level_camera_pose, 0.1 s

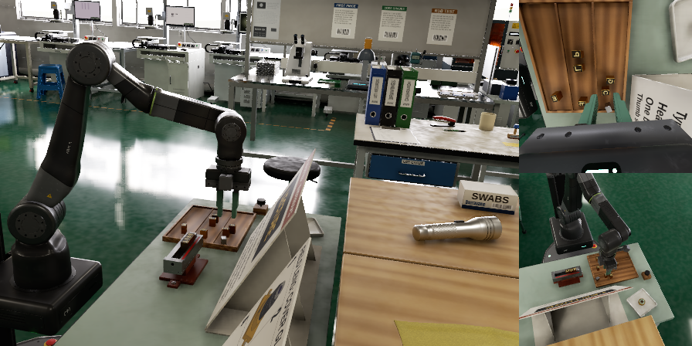R -56 501 1166, 0 100 0, 99 0 -13, 26. Camera 577, 2 32 95, 100 -6 0
R486625542500600500599500487026

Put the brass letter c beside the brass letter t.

R486630542500600501599500487026
